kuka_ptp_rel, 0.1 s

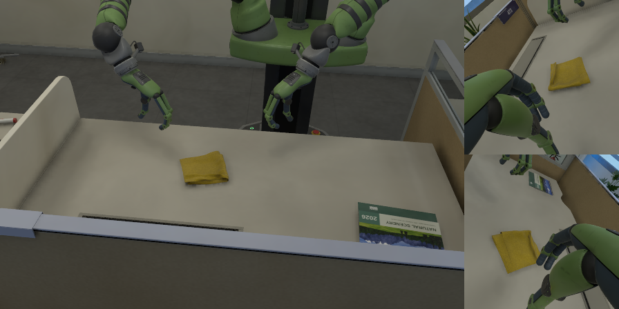R joints 56 57 61 74 -35 59 -66, 690 -430 151, 0 0 -100, 47 88 0, 72, tips 15 -3 144, 23 84 144, 6 84 144. L joints -3 49 25 99 -63 18 21, 643 -56 149, 0 0 -100, -66 75 0, 43, tips 15 -12 146, 23 -70 144, 6 -70 144. Torso joints 459. Camera 1658 -109 836, -77 -7 -63, -10 99 1

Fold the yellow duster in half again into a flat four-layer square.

END
